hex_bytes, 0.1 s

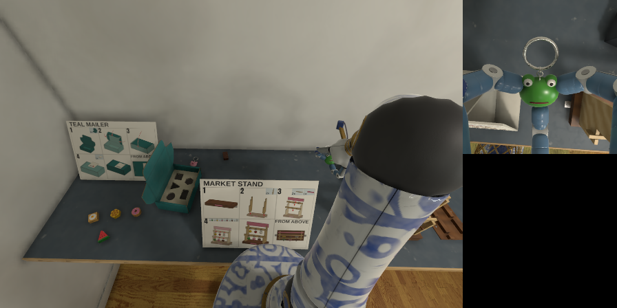R 351 542 453, 0 90 44, 91 18 -37, 31, tips 0 -26 132, 21 13 132, -18 11 132. Base. Head 2 48. Camera 1606, 0 74 67, 100 0 0

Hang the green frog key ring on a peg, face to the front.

7B6903769846895800E22800800800800800800800800800800800800800800
